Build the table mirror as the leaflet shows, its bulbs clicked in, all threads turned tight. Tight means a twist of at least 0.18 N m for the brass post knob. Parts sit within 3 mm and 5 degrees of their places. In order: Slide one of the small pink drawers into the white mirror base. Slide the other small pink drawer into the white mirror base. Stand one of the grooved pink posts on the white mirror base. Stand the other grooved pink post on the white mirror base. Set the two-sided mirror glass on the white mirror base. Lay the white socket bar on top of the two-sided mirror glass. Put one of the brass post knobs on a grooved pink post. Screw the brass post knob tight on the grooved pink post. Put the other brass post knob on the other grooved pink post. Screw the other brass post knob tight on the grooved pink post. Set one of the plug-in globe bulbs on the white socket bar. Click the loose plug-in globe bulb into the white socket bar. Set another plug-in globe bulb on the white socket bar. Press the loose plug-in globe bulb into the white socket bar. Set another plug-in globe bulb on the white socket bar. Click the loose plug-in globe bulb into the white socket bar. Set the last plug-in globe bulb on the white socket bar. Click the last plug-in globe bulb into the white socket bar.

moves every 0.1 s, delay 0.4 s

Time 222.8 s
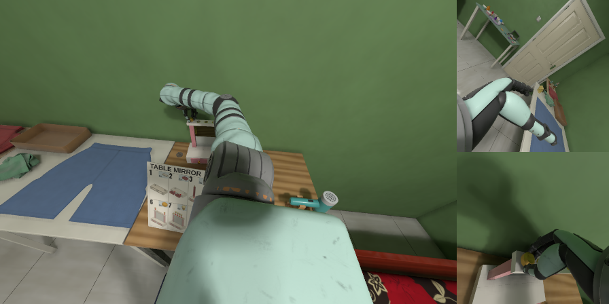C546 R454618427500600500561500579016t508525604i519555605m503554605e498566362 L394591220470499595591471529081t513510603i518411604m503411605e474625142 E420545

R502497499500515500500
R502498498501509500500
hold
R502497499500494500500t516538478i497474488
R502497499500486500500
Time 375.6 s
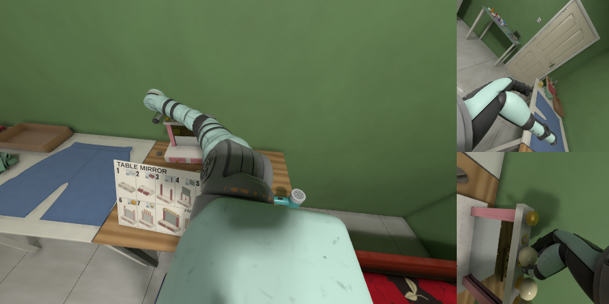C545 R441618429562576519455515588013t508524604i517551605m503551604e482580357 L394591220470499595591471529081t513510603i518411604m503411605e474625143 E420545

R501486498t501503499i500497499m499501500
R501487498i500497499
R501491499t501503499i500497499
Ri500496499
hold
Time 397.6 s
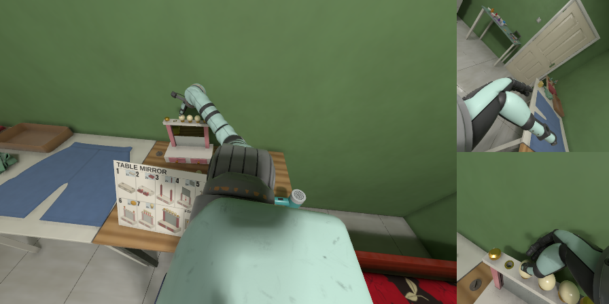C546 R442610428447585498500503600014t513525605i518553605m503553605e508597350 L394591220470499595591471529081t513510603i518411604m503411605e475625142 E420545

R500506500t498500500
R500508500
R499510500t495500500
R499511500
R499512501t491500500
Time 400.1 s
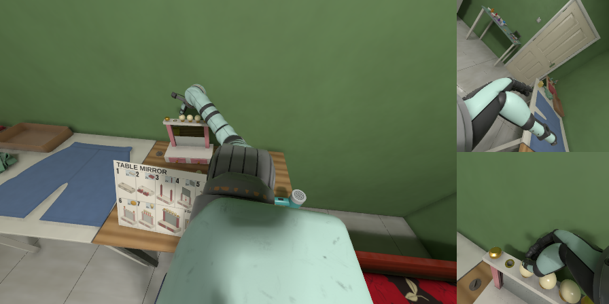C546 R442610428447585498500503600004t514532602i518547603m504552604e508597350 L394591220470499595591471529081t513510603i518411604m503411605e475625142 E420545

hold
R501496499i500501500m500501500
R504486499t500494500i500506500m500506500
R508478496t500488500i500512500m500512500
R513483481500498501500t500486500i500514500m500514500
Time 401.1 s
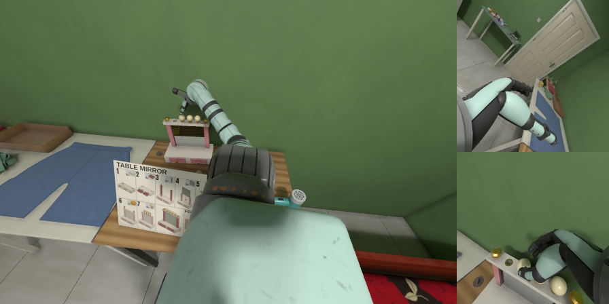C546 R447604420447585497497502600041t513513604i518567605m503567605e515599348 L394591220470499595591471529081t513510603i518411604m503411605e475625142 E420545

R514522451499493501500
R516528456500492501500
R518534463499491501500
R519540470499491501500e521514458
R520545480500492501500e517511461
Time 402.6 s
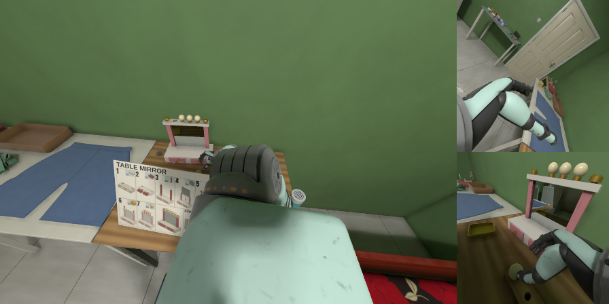C546 R472659379447582477460500592045t513511604i518568605m503568605e543617306 L394591220470499595591471529081t513510603i518411604m503411605e474625143 E420545

hold
hold
hold
R498499499
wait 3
R494507497500499500500
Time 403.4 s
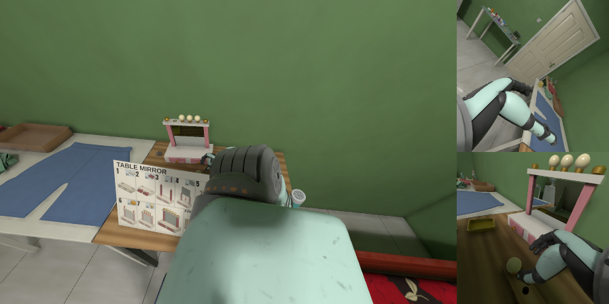C546 R473660379448582477460500592045t513511604i518568605m503568605e543618306 L394591220470499595591471529081t513510603i518411604m503411605e474625143 E420545

R489515495
R488516494
R490514495
R491511496
R493509496
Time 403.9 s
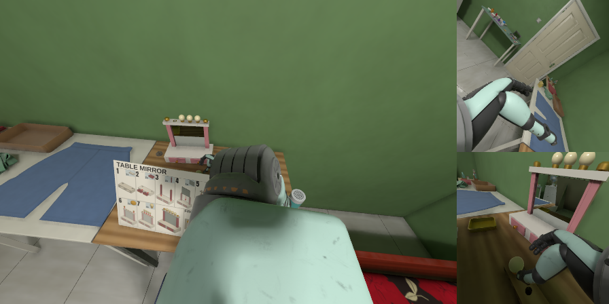C546 R470664378448582476459500591045t513511604i518568605m503568605e541619306 L394591220470499595591471529081t513510603i518411604m503411605e474625143 E420545

hold
R499500498
hold
hold
Rt500503500i500497500m500497500
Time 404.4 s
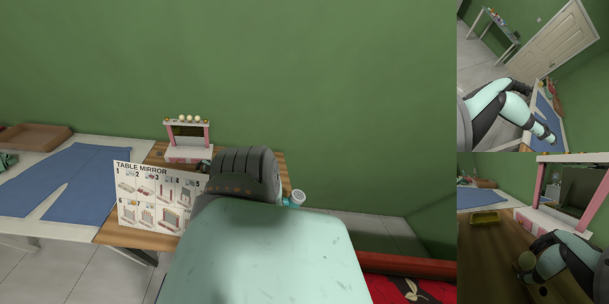C546 R466670377448582476459500591045t513511604i518568605m503568605e537621305 L394591220470499595591471529081t513510603i518411604m503411605e474625143 E420545

Rt500505500i500495500m500495500
Rt500505500i500495500m500495500
Rt500505500i500495500m500495500
Ri500495500m500495500
Rt500503500i500495500m500495500
Rt500503500i500495500m500495500
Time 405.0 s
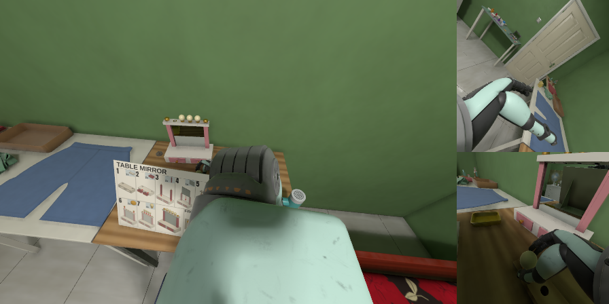C546 R466671376448582476459500591037t513514604i518564605m504564605e537621305 L394591220470499595591471529081t513510603i518411604m503411605e474625143 E420545

Rt500503500i500495500m500495500
Rt500499500i500499500m500495500
Rt500502500i500498500m500499500
Rt500508499i500495499m500499499
Rt501513498i499492498m500498499
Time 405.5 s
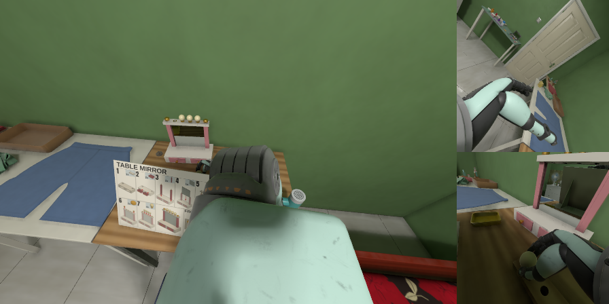C546 R466670376448582476459500591027t513517604i518558606m504557606e537621305 L394591220470499595591471529081t513510603i518411604m503411605e474625143 E420545

Rt500510498i499493498
Rt500511498i499492498m500495499
hold
R500499500
Ri500492498
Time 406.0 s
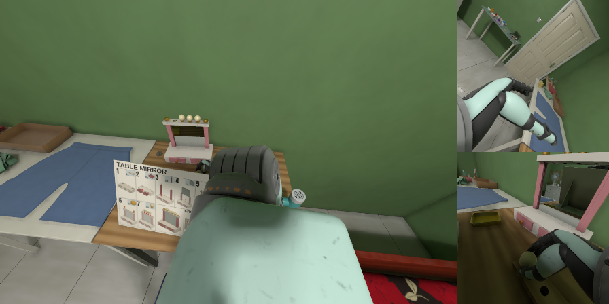C546 R466670376448582476459500591025t513519605i518557606m503557605e537621305 L394591220470499595591471529081t513510603i518411604m503411605e474625143 E420545

R500497500t500512497i500491498
R500488500
R500478500t501513497m500496498e504498499
R498469501
R496463504500501500500
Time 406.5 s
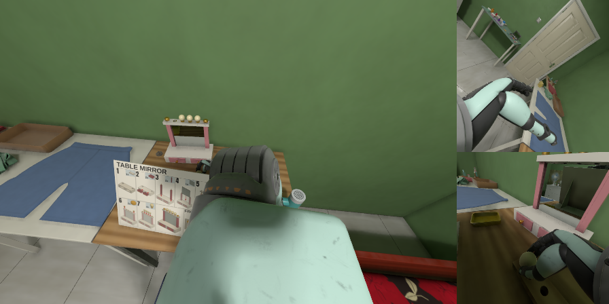C546 R466670377448582476459500591025t513518605i518557605m503556606e537621305 L394591220470499595591471529081t513510603i518411604m503411605e474625143 E420545

R494456510500502500500t501514497
R490451514500503501500i499491497m501495498
R488450516500504501500e498492523
R488449516500504500500e496491525
R489449516500503500500e496488529
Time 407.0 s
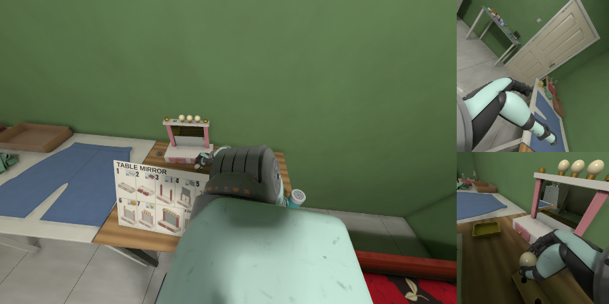C546 R465653379448582477461500592025t512519604i518556606m503556605e540618309 L394591220470499595591471529081t513510603i518411604m503411605e474625143 E420545

R489449516501503500500e495485531
R487450517501504500500
R486451520500505500500t502515497m500496499
R483454524500505501500
R480459527500506501500
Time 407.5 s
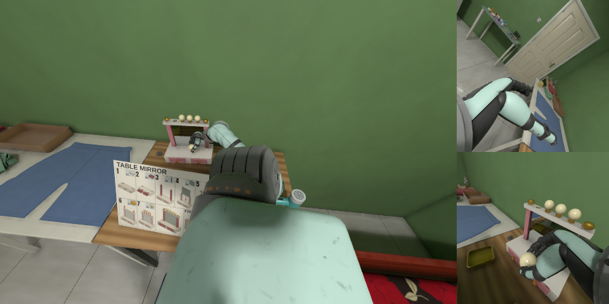C546 R459626388446582481467500594024t512518604i518556605m504556605e539612324 L394591220470499595591471529081t513510603i518411604m503411605e474625143 E420545

R477467532500508500500
R474476537501509500500e464484527
R471487540501509500500
R471496541501510500500
R473502538501513500500
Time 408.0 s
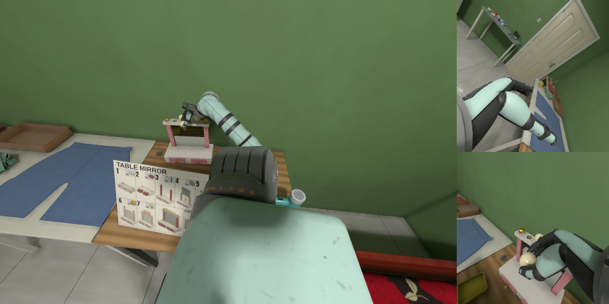C546 R449603404444582487478501598024t513519605i518556605m503556605e529600343 L394591220470499595591471529081t513510603i518411604m503411605e474625143 E420545

R477508532501514501500
R486516519502510501500
R494521506502505500500
R499519500501502500500
R501512499
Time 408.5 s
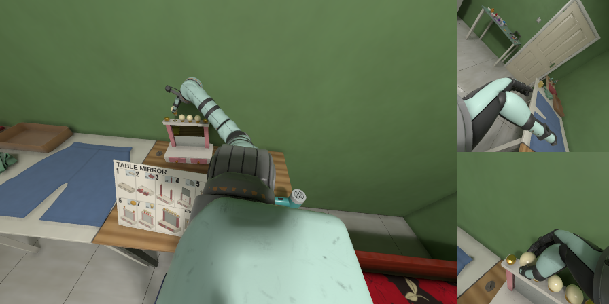C546 R434602426442582499499501600024t513519605i518557605m503556605e508593352 L394591220470499595591471529081t513510603i518411604m503411605e475625142 E420545

hold
R500501498
hold
hold
hold
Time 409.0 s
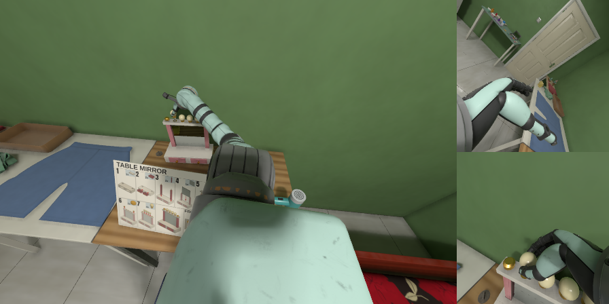C546 R433610428442581503503499600024t513519605i518557605m503556605e506596351 L394591220470499595591471529081t513510603i518411604m503411605e474625142 E420545

hold
R502497499
hold
R502498498
R501498498
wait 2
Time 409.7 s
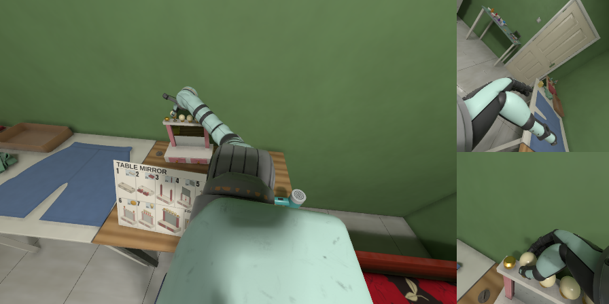C546 R433610428442581503503499600024t513519605i518557605m503556605e506596351 L394591220470499595591471529081t513510603i518411604m503411605e474625142 E420545

R500499499498500500500
R500500499495500501500
R500501499496500501500
R500501499
hold
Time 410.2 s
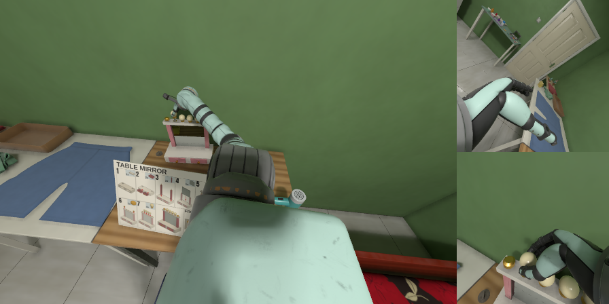C546 R433610428442581502503501600024t513519605i518557605m503556605e506596351 L394591220470499595591471529081t513510603i518411604m503411605e474625142 E420545

hold
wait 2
R501500498
hold
R500500499
R500501499
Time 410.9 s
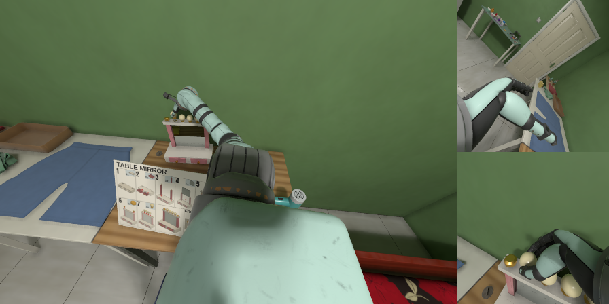C546 R432611428441581499503504600024t513519605i518557605m503556605e505595351 L394591220470499595591471529081t513510603i518411604m503411605e474625142 E420545

R501501499
R501500499
hold
hold
hold
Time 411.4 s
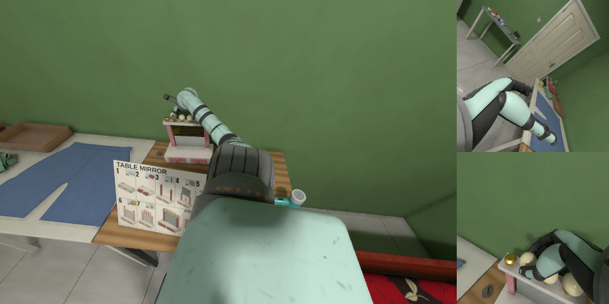C546 R432613428441581499503504600024t513519605i518557605m503556605e505596351 L394591220470499595591471529081t513510603i518411604m503411605e475625142 E420545

R501498498
R501500498
R501502499
R501502499
R501501499
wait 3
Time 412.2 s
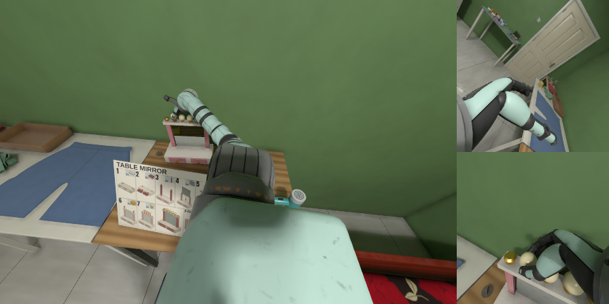C546 R432614428441581499503504600024t513519605i518557605m503556605e505596350 L394591220470499595591471529081t513510603i518411604m503411605e474625142 E420545

Rt501508498i500495499m500497499
Rt500499500i500499500m500499500
Ri500501500m500501500
Rt500499500i500502500m500502500
Rt500499500i500503500m500503500
Rt500498500i500503500m500503500
Rt500496500i500504500m500506500
Rt500498500
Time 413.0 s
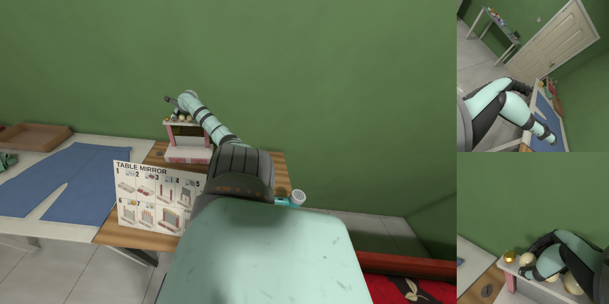C546 R433615428441581499503504600027t513517605i518558605m503557606e505597350 L394591220470499595591471529081t513510603i518411604m503411605e475625142 E420545

hold
Rt500501500i500501500
hold
hold
hold
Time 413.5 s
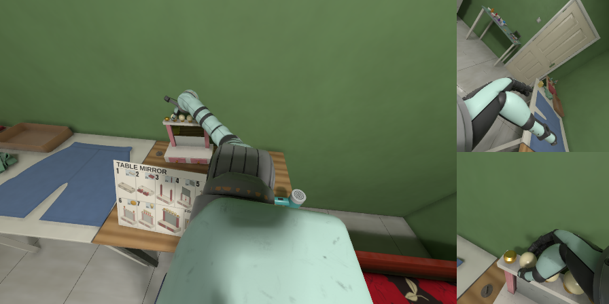C546 R433615428441581499503504600036t513514605i518563605m503563606e505597350 L394591220470499595591471529081t513510603i518411604m503411605e474625142 E420545

R500496499
R500494500
R500491500
R500490500
R500490500
R500492500
R500493500
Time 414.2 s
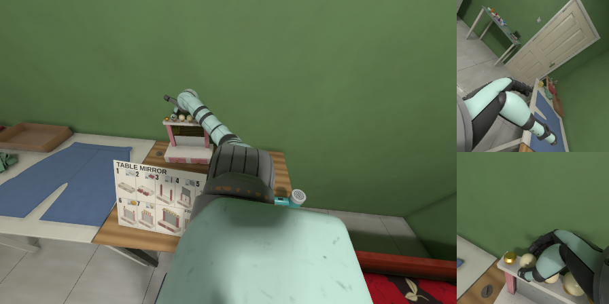C546 R432613428441581499503504600036t513515605i518563605m503564606e505596351 L394591220470499595591471529081t513510603i518411604m503411605e475625142 E420545

hold
hold
hold
Rt500506500i500495500m500494500
hold
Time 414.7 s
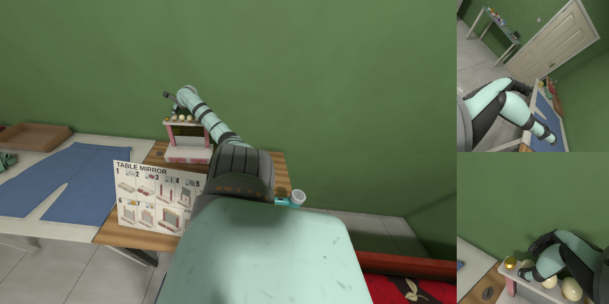C546 R432610429441581499503504600036t513515605i518563605m503564606e504594352 L394591220470499595591471529081t513510603i518411604m503411605e475625142 E420545

Ri500495500m500494500
Rt500505500i500494500m500494500
Rt500505500i500495500m500495500
Rt500501500i500499500m500499500
Rt501511497i499493498m500496498
Rt500502500i500499500m500499500
R500498499t500507498i500495499m500496499
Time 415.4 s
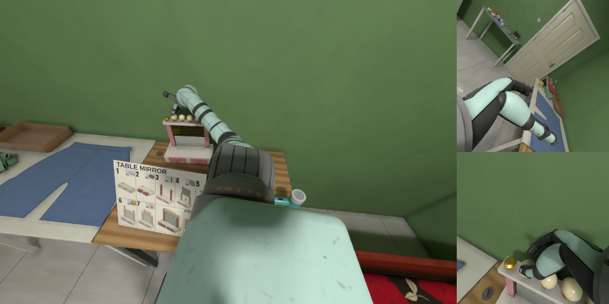C546 R432610429441581499503504600021t513522605i518556606m503556606e504594352 L394591220470499595591471529081t513510603i518411604m503411605e475625142 E420545

Rt501512496i500492497m500495498
Rt499497500i500501500m500501500
R501499499t499493502
Rt498489503i500506502
Rt498493502
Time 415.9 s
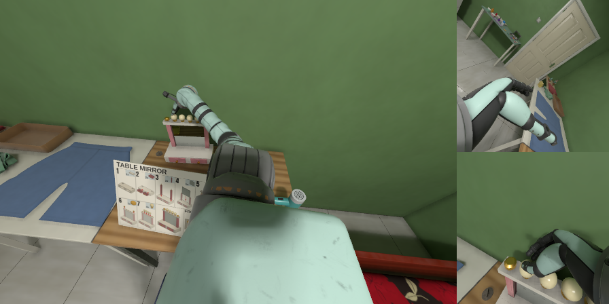C546 R432610429441581499503504600009t513529603i518551605m503552605e504594352 L394591220470499595591471529081t513510603i518411604m503411605e474625142 E420545

R501500499t499498500
R501502499t500501500
R501503499
R500504499t500502500
R500506499
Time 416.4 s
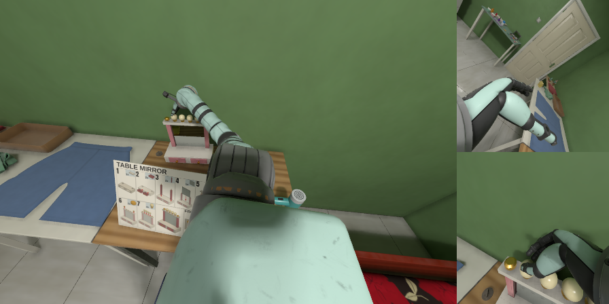C546 R432610429441581499503504600017t512523605i518553605m503553605e504594351 L394591220470499595591471529081t513510603i518411604m503411605e475625142 E420545

R500508499
R500509500t496502499
R499511501m500498500
R498512501t493502499
R498513501t494504499i500498499
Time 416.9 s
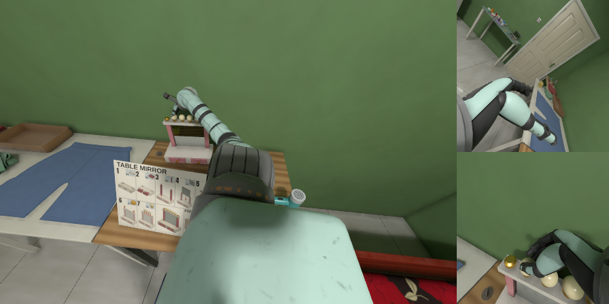C545 R432612429441581499503504600016t516525605i518553605m503554605e504595352 L394591220470499595591471529081t513510603i518411604m503411605e474625143 E420545

R499515501t495511497i500493498m500496498
R499517501t494506499i500496499m500497499
R499518502
R498520502t492506499
Rt492507499i499495499
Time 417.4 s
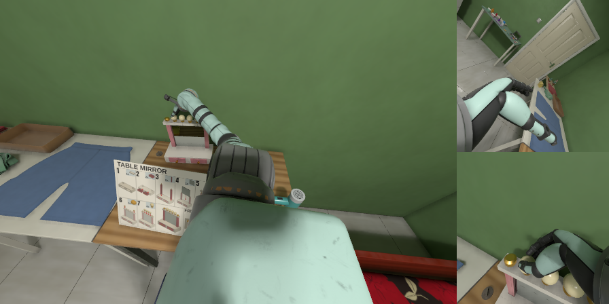C545 R432613430440580499503504600016t520525604i518552605m503555606e503596352 L394591221470498595591471529081t513510603i518411604m503411605e474625144 E420545

R497503504499500499500t491506499i499496499
R497502504
hold
hold
hold
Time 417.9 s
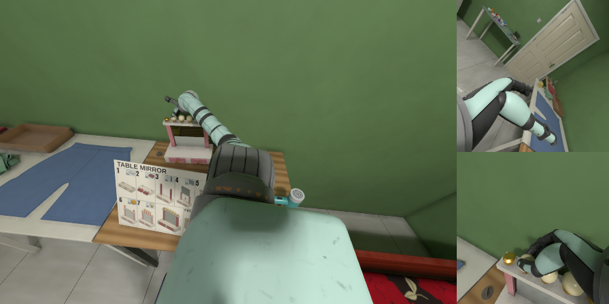C545 R432614430440580499503503600015t522526603i518553605m503556605e503596353 L394591221470498595591471529081t513510603i518411604m503411605e473625145 E420545

hold
R497500499499500498500
R497496500
R498493501
R500492500
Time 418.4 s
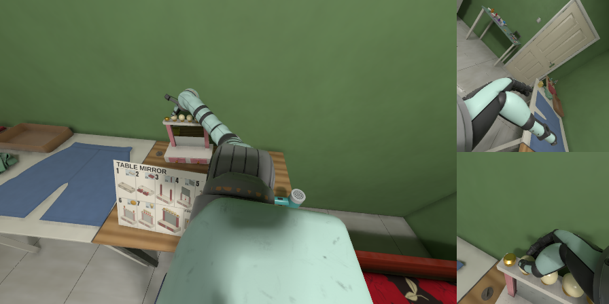C545 R432613430440580499503504600015t520526604i518553605m503556605e504596352 L394591220470499595591471529081t513510603i518411604m503411605e474625143 E420545

Ri500498500
R501495498t499505499m501497499
Rt499503499
Rt499501500i500501500
Rt499492502i500506501m500502501
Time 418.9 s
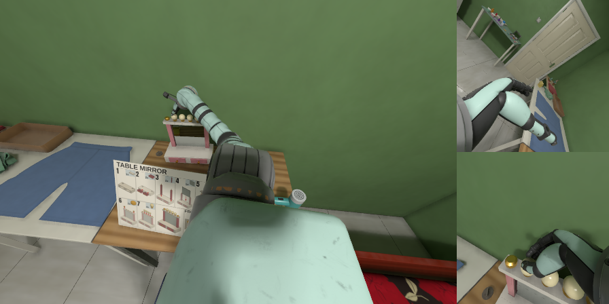C546 R432611429441581498503505600011t515529603i517549604m503555605e504594351 L394591220470499595591471529081t513510603i518411604m503411605e475625142 E420545

R501491499t499485502i500512501m500508501
R501481498t499477502i500516501m500513501
R502472494t500484500i500514500m500513500
R504467490t500491500
R505464488
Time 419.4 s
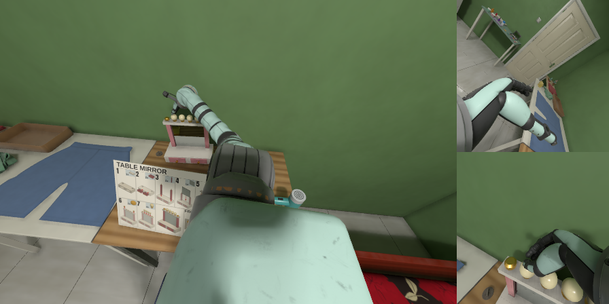C546 R432610429441581498503505600011t513528604i517552605m504553605e504594352 L394591220470499595591471529081t513510603i518411604m503411605e474625143 E420545

R505463487
R506465487
R506467488
R504473490t500501500
R503481492
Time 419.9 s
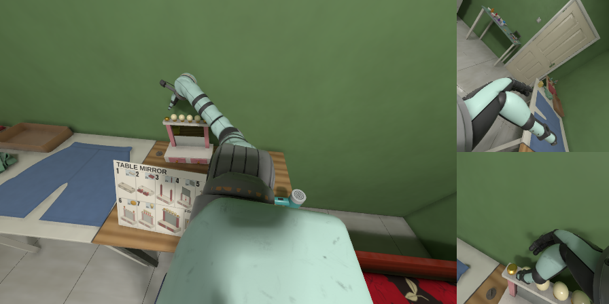C546 R433594425441581498503505600045t513510605i517568605m504567605e506589354 L394591220470499595591471529081t513510603i518411604m503411605e474625142 E420545

R502490495
hold
hold
hold
hold
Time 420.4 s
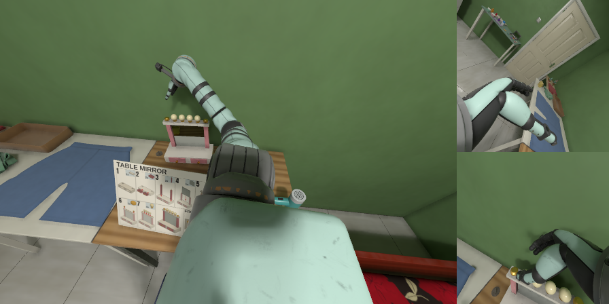C546 R435581420441581498503505600044t513511605i517568605m504568605e507585356 L394591220470499595591471529081t513510603i518411604m503411605e474625143 E420545

hold
hold
hold
hold
hold
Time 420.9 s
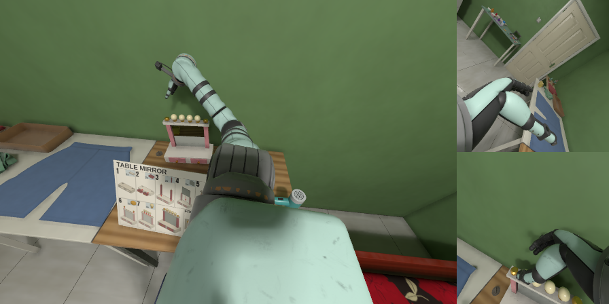C546 R435581420441581498503505600044t513511605i517568605m504568605e507585356 L394591220470499595591471529081t513510603i518411604m503411605e474625142 E420545

hold
hold
hold
hold
hold
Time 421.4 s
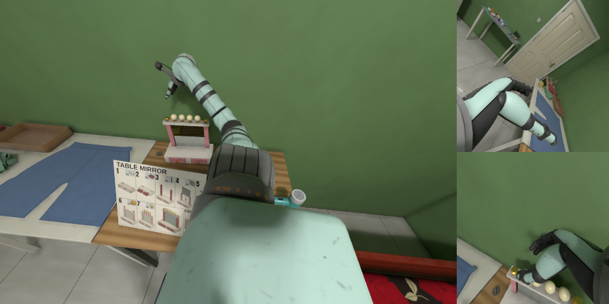C546 R435581420441581498503505600044t513511605i517568605m504568605e507585356 L394591220470499595591471529081t513510603i518411604m503411605e474625142 E420545

done
